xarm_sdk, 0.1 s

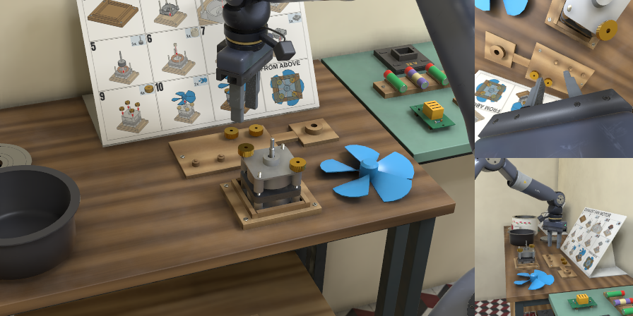R 614 -129 97, 0 0 -100, -15 99 0, 40. Base. Camera -61 797 772, 49 -66 -56, -80 -60 1
arm.set_servo_cartesian([613.6, -129.2, 96.7, -179.9, -0.2, -171.4])
arm.set_gripper_position(312)
base.move(0.0, 0.0, 0.0)

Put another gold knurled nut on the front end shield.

arm.set_servo_cartesian([647.7, -143.8, 64.7, -179.9, 0.4, -151.9])
